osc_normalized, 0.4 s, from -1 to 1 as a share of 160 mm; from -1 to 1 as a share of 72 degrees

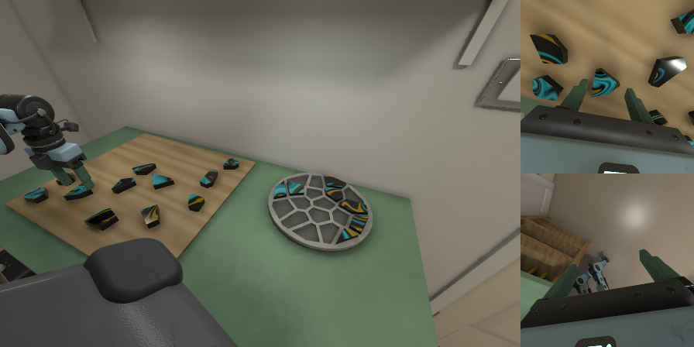R 307 -459 142, 0 0 -100, -50 -87 0, 110. L 201 734 52, 0 -1 -100, 48 -88 0, 67. Base. Head 40 38. Camera 205 56 424, 60 51 -61, 64 -77 0

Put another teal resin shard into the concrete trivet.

[0.000, 0.000, 0.000, 0.000, 0.000, 0.000, -1.00, 0.014, 0.006, -0.088, 0.004, -0.005, 0.000, -0.21, 0.000, 0.000, 0.000, 0.000, 0.000]
